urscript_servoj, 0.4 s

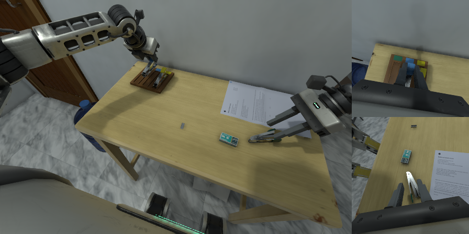R joints 52 53 -52 97 -78 88 -71, 417 -185 66, -18 55 -82, 95 31 0, 35. L joints 76 52 -77 87 -117 60 32, 614 284 96, 57 -7 -82, -12 -99 0, 18. Torso joints 304. Base. Head 18 52. Camera 111 23 419, 58 18 -79, 30 -95 0
servoj([0.9125, 0.9187, -0.9027, 1.6954, -1.3551, 1.5272, -1.2398]) # right
rq_move(174) # right
servoj([1.3267, 0.8994, -1.3483, 1.5137, -2.0335, 1.0528, 0.5577]) # left
rq_move(213) # left
set_torso([0.304])
set_base([0.000, 0.000, 0.0000])
set_head([0.3062, 0.9135])

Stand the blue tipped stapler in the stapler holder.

servoj([0.9024, 0.9075, -0.9107, 1.7138, -1.3699, 1.5084, -1.2199]) # right
servoj([1.3143, 0.8960, -1.3513, 1.5098, -2.0427, 1.0404, 0.5621]) # left
rq_move(222) # left
set_base([0.000, 0.000, -0.0001])
